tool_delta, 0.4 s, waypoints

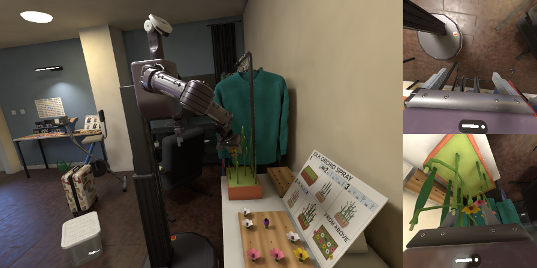R 149 368 1031, 33 82 47, -82 0 57, 55. L -202 404 1445, 0 100 0, 4 0 100, 110. Base. Camera 614, -2 24 97, 99 10 0

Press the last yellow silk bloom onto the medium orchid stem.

R518480440504500505500 L500500500500500500500 B500500500
